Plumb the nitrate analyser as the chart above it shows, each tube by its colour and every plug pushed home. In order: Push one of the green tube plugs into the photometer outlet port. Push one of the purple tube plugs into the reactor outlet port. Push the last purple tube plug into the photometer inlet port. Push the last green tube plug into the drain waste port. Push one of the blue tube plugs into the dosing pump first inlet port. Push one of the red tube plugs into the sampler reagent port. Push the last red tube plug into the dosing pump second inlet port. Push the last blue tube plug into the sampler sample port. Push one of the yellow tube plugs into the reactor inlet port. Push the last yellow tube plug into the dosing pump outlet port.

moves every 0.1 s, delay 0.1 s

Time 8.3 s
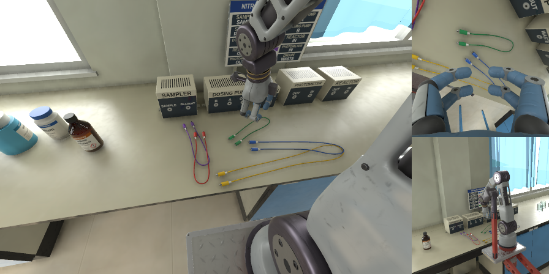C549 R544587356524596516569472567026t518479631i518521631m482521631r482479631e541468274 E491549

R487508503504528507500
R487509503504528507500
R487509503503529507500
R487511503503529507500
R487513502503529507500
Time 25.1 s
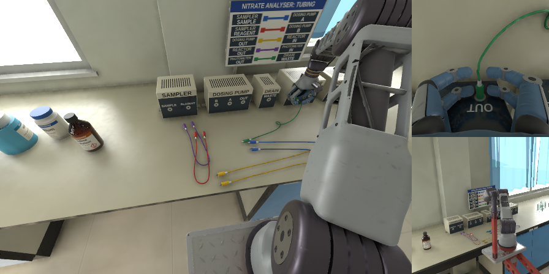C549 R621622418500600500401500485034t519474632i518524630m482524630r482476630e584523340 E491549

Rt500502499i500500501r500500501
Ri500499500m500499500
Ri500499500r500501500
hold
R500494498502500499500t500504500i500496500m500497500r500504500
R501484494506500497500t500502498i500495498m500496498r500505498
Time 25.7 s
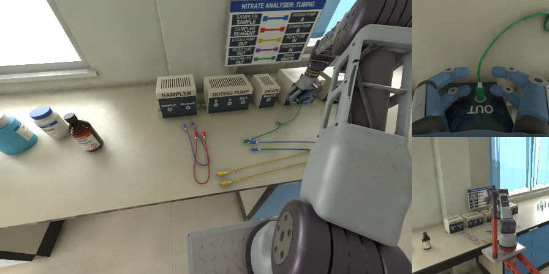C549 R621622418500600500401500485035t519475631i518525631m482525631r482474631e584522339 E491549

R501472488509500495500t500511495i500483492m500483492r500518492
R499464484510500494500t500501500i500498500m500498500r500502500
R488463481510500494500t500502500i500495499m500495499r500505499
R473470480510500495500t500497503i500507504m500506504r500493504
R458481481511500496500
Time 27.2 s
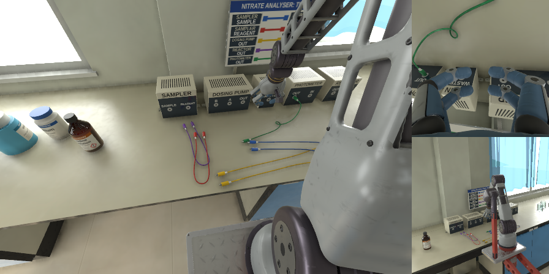C549 R562604396507592538402512487027t519479630i518521631m482521630r482479631e549480306 E491549

R446501487497499505500
R446501487496499505500
R446501487494499505500
R445501488492499504500
R445501487490499503500
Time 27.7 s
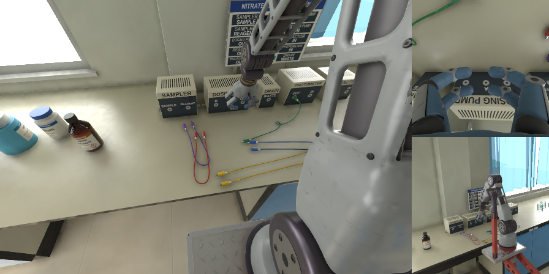C549 R533604389499595531401503486027t519479630i518521631m482521630r482479631e538479304 E491549

R445501487488499502500
R446500488487500501500
R447503488487500500500
R448508487488500499500
R454515487489500498500
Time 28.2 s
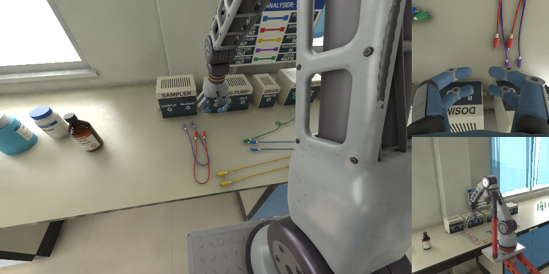C549 R504606382497599510401498485027t519479630i518521631m482521630r482479631e525483309 E491549

R464525487490500497500
R476530488492499498500
R485527490495499499500
R493518494497500499500
R497509498
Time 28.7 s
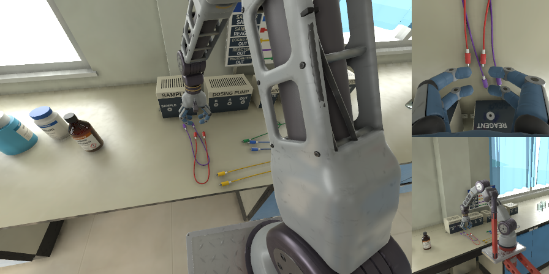C549 R489618376501600495401500484027t519479630i518521631m482521630r482479631e516492317 E491549

hold
hold
hold
R501504493501501498500t500503500i500497500m500497500r500503500
R502510485501502496500t500506498i500493497m500493497r500507497
R502513480501502495500t500502500i500499500m500499500r500501500
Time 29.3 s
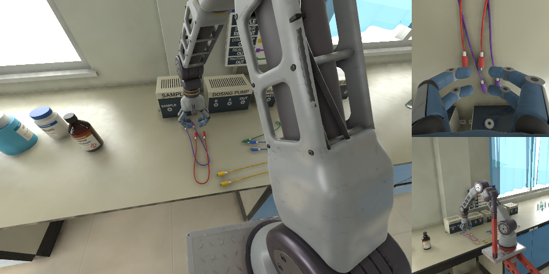C549 R489621374503600495401502486023t519480630i518520631m482519630r482480631e514492316 E491549

R502515480501503495500t500501499i500497499m500497499r500503499
R501516482501503495500t500506497i500489495m500490495r500511495
R501517487501502495500t500499500i500499500m500500501r500501500
R500515492t500498502i500503502m500504502r500496502
R501514496t500499503i500502504m500503504r500498504
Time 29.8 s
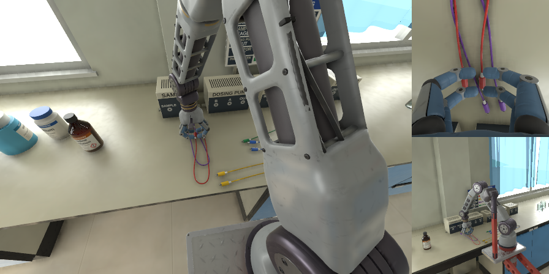C549 R490629365512599497401511490013t519484629i518513628m482513628r482487628e510493316 E491549

R501512498t500504502i500497502m500497502r500503502
R500510500t500506500
R500506500t500506500i500495500m500495500r500505500
Rt500505500i500495500m500500499r500501500
Ri500495500r500499500
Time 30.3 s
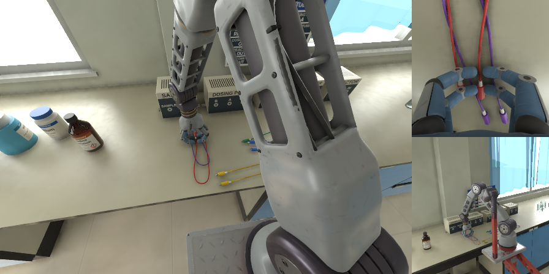C549 R490633365512599497401512490005t519489631i518511631m482513631r482488631e508495318 E491549

Rt500504500i500495500r500499500
Rt500504499i500494499
R500503500t500505499i500494499
Rt500503499i500496499r500499501
Rt500510492i500484488m500486492r500514492
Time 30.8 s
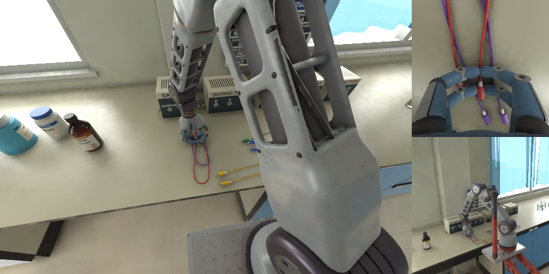C549 R490633364512599497401512490000t519492632i518507632m482514630r482487630e508495318 E491549

Rt500519483i500471474m500473480r500527480
Rt500525475i500465461m500466469r500534469
Rt500524477i500465463m500466470r500533470
Ri500465464
Rt499524480i500466466
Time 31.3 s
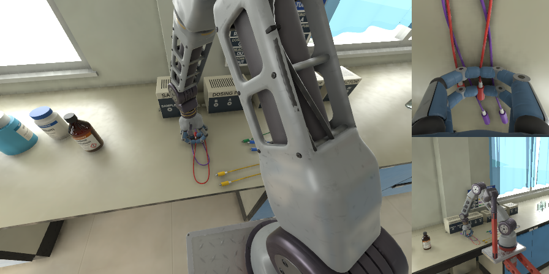C549 R490633365512599497401512490000t519493630i518506630m482512629r482488629e508495318 E491549

hold
R500500500t499524479
R500497500i500465464
R500493501499500503500
R500489501499500505500r500534470
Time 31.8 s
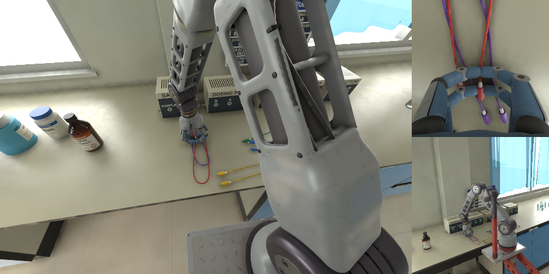C549 R490632364512599497401511490000t519494630i518506631m482512629r482488629e509494317 E491549

R501483500499500506500
R500480500499500505500
R500480500499500505500
R500485500499500505500
R500491500
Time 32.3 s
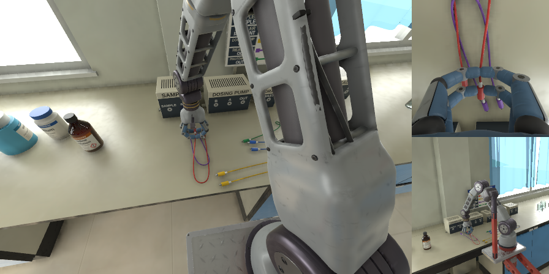C549 R490623364502600495401502490000t519494630i518506631m482512630r482488629e515489313 E491549

R500497500
hold
hold
hold
R493501498500497501500
R485502495500493501500
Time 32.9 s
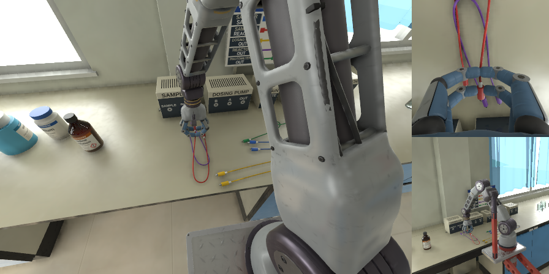C549 R490622364501600495401500489000t519494630i518506631m482512630r482488629e515488312 E491549

R476502492500488500500
R470503490500485500500
R467506489500484500500
R468510489500484500500
R474516491500488500500
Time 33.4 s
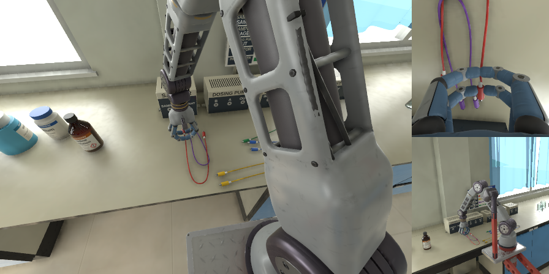C549 R475624360502600495406500466000t519494630i518506631m482512630r482488629e506491311 E491549

R481521493500492501500
R488522496
R494518498500499500500i500466465m500467470r500533470
R497511499t500515486i500475477m500475480r500525480
R499504499t500497496i500498494m500495495r500505495
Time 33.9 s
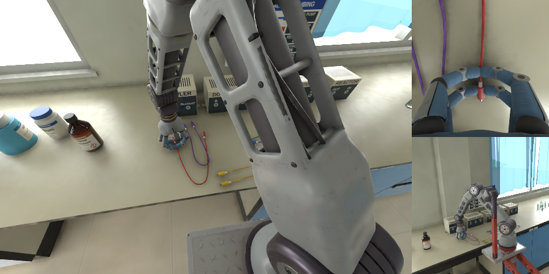C549 R468634357502600496410500457000t519494630i518506631m482511629r482488629e499497314 E491549

Rt500483500i500517499m500512501r500489501
Rt500481501i500521500m500515502r500486502
Rt500484502i500520502m500516503r500484503
Rt500494501i500509501m500508501r500492501
Rt499500500i500502501m500505501r500495501
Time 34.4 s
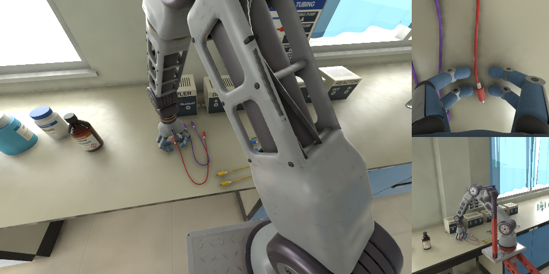C549 R467634357502600496410500457035t519474631i518525630m482525630r482476630e499497314 E491549

Rt500501500
Rt500501500m500502502r500498502
hold
hold
Rr500499502
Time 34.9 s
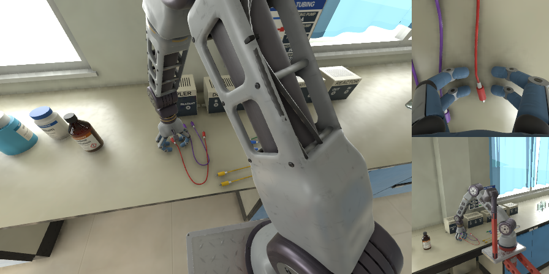C549 R467634357502600496410500457035t518475631i518526631m482526631r482474631e499497314 E491549

Rm500501502
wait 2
R501493500
R501484501t500501500i500498500m500499501r500501501
R501476504t500502500m500498499r500502499
R502475510t500507497i500489495m500488494r500512494
R506481520t500501500i500499500m500497499r500502499
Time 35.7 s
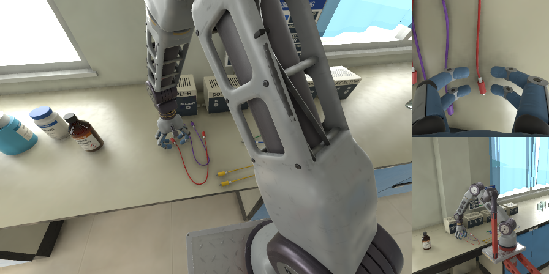C549 R468627358502600496410500457032t518476631i518524631m482525631r482475631e503493311 E491549

R508488529t500499500i500500501m500499500r500501500
R509494533t500507497i500488495m500488495r500512495
R509495534500501500500t500499501i500500501m500500501r500500501
R509497534t500501500i500498500m500498500r500502500
R509496533t500497502i500507503m500507503r500493503
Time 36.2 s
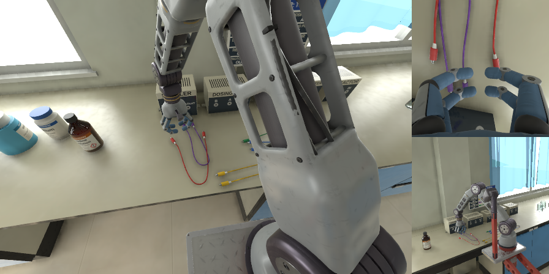C549 R472621374502600495409500458020t518480629i518516629m482516628r482484628e507496318 E491549

R507497528
R506497522500501500500
R503499512
R501500504
hold
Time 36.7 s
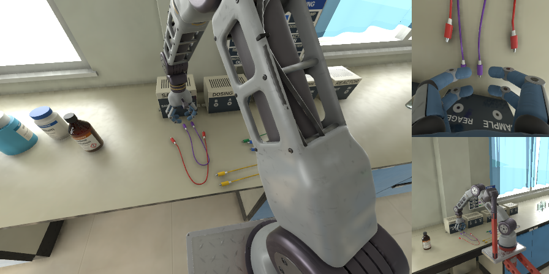C549 R476620385502600495409500458026t518479631i518521630m482521630r482479630e508499323 E491549

hold
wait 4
R499500500
hold
hold
hold
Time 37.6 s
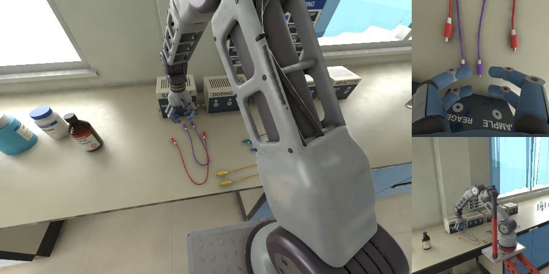C549 R475620385502600495409500458026t518479631i518521630m482521630r482479630e508499322 E491549

R503508494502500496500t500503500i500497500m500497500r500503500
R506516489504500491500t500504499i500497499m500497499r500503499
R507520487505501490500t500509496i500489495m500489495r500511495
R506521489504501491500t500501501i500499501m500499501r500501501
R504520492503501494500t500502499i500494498m500494498r500505498
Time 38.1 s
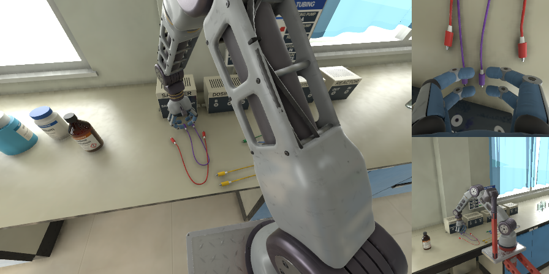C549 R478627380514599501409513460013t518485629i518514628m482514628r482486628e503501321 E491549

R502518495501500497500t500497502i500502503m500502503r500498503
R501514498t500501501i500498502m500498502r500502502
R501512500t500504501i500497502m500497502r500503502
R501507500i500495500
Rt500505500i500495500m500501501r500499500
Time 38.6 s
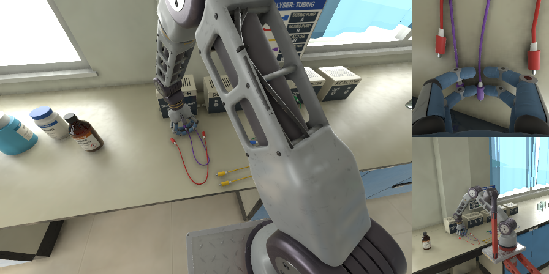C549 R478633379517599502410516460008t518488630i518512631m482512630r482486630e501504323 E491549

R501505500t500504500i500495500r500499500
Rt500503500i500495500
Rt500503500i500495500
Rt500504500i500495500r500499501
Ri500494499
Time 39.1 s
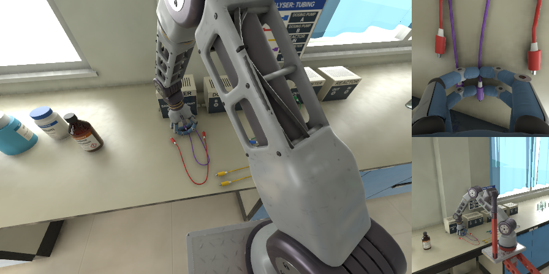C549 R478634379517599503410517460000t518492631i518506632m482513629r482485630e501504323 E491549

Rt500505500i500494499
Rt500510492i500484488m500487493r500514492
Rt500519483i500471473m500474481r500528480
Rt500526475i500464460m500467470r500534470
Rt500525476m500467471r500533472
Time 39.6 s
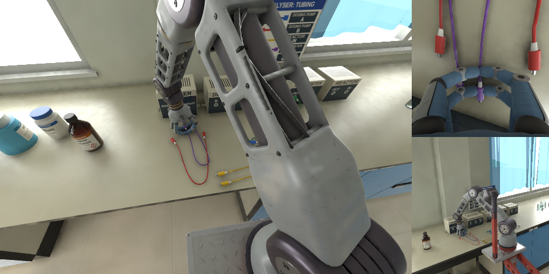C549 R478634379517599503410517460000t519493631i518506632m482511628r482488628e501504323 E491549

hold
R501504500r500532473
R501501500
R501497499
R501491499498500503500r500533473
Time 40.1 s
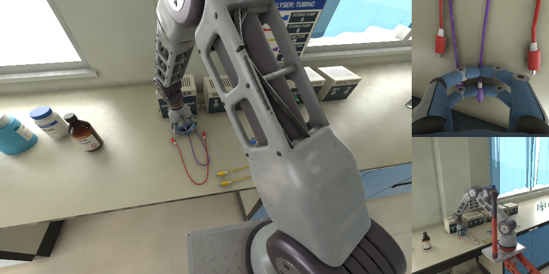C549 R478633379517599502410516460000t519493631i518506632m482510628r482488628e501503323 E491549

R501484498497500505500
R502476494497501507500i500464461
R501471489497501507500r500533472
R502471487497500507500
R502477487496500506500
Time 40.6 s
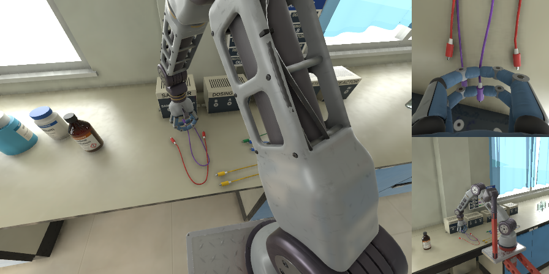C549 R479621375506600497409504460000t519493631i518506632m482511629r482488628e508494317 E491549

R502486491
R500496496499500501500
R500500500
hold
R500500500
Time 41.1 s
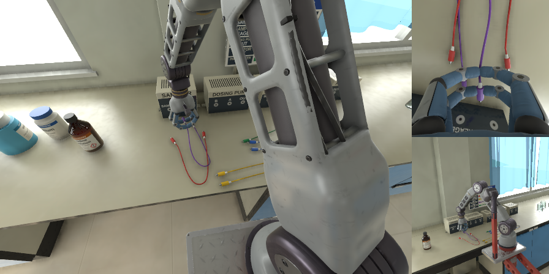C549 R479618372503600495409501460000t519493631i518506632m482511629r482488628e510492315 E491549

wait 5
Rt500525476
hold
hold
Rt499525477
hold
R501497500501500501500
R505488498505501503500
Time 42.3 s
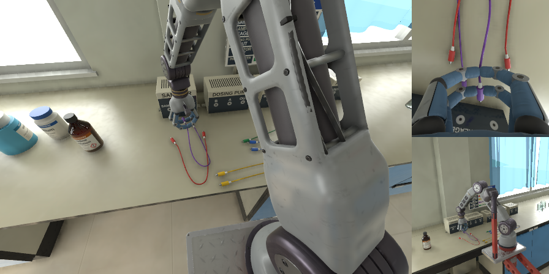C549 R479617372502600496409500460000t519493631i518505632m482511629r482488628e511491314 E491549

R511477495509502505500
R516465493511503506500
R519457492511504506500
R520452491511505506500
R520451492511505506500
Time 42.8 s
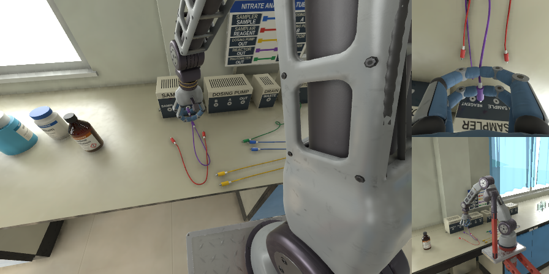C549 R487599369492599515406498465000t519493631i518505632m482511629r482488628e523477296 E491549

R520451492511504506500
R519451492510504506500
R517450493510504505500
R515450494511504505500
R514451495511504505500
